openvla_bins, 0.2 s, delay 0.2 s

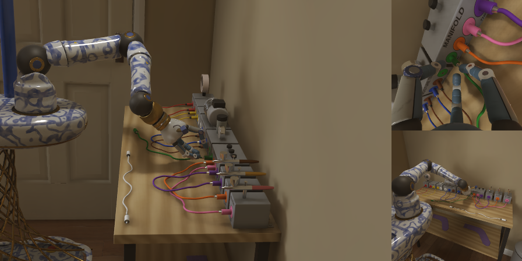R 6 71 1544, 71 62 34, -69 69 19, 24, tips 0 -32 146, 12 7 147, -12 7 146. Base. Camera 660, 6 -93 -35

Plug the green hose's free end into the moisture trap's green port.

116 120 138 131 103 119 43 128 128 128 128 128 128 128 128 128 128 128 128
